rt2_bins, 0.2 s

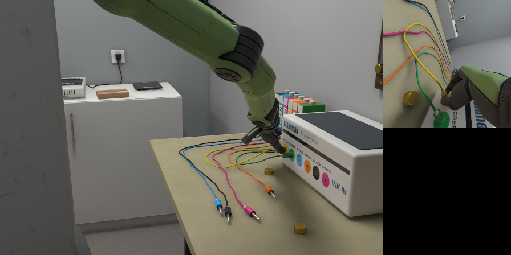R 294 -765 62, -5 -64 -77, 98 -16 7, 1, tips 17 36 124, 16 60 125, 7 45 63, -10 43 56. Base. Camera -643 -53 461, 87 -40 -28, -42 -91 -1

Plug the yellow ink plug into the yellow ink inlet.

0 130 132 128 127 130 130 255 128 128 128 128 128 128 128 128 128 128 128 128 128 128 128
